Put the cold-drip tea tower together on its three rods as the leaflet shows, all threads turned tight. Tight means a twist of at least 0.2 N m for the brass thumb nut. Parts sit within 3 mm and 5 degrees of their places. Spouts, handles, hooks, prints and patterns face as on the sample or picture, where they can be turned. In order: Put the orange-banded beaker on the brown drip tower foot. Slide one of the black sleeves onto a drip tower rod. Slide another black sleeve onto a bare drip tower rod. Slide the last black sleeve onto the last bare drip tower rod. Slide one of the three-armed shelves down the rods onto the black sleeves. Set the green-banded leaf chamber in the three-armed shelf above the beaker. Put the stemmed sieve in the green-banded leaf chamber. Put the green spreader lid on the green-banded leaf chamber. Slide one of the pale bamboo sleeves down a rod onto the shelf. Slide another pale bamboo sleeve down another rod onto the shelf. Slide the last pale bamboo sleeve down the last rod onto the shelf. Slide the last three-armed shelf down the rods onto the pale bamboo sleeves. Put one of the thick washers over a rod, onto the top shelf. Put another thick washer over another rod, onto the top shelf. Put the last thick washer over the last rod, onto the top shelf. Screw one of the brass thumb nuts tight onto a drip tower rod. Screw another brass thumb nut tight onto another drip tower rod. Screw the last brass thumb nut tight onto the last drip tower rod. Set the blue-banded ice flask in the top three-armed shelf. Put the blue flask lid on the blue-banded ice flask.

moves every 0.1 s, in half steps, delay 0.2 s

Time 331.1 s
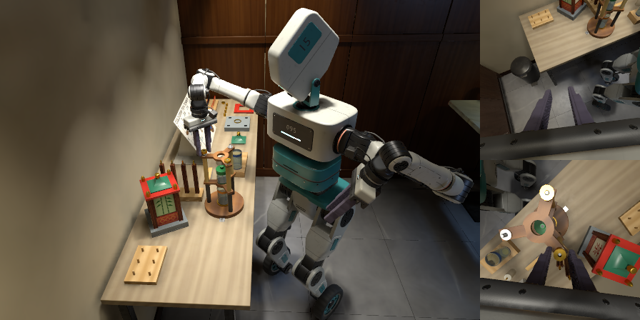C534 R455694544501600498435499424036e453642619 L560677429453587516532500595036e650661440

R500500500500390500500e497502493
R500500500500396500500
R500500500500436500500
R500500500500478500500
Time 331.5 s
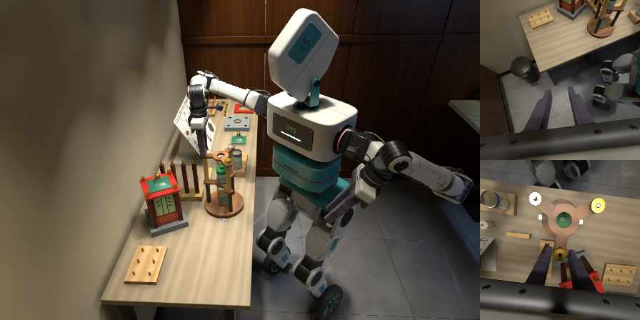C534 R455694544502600499511499401036e452643618 L560677429453587516532500595036e650661440

R500500500
R500500500500500500483
hold
hold
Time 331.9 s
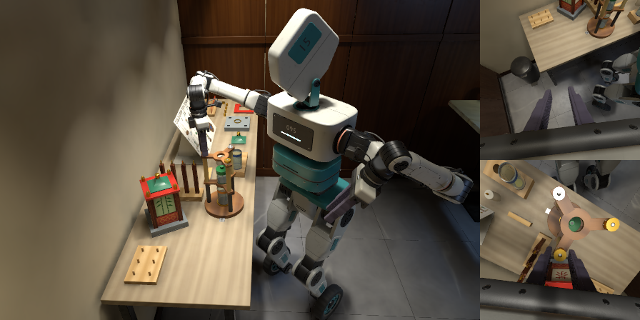C534 R455694544502600500530499405036e452644618 L560677429453587516532500595036e650661440

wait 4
R500500500500500500492
hold
hold
R500500500500546500500
R500500500500592500500
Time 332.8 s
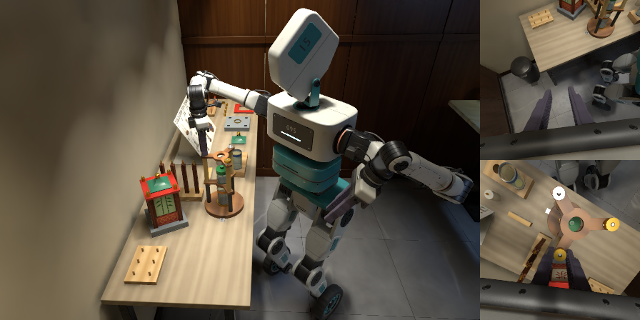C534 R455694544502600500530499405026e452644618 L560677429453587516532500595036e650661440

R500500500500610500500e505490505
R500500500502610500500
R500500500500610500500
R500500500500610500500e505490505
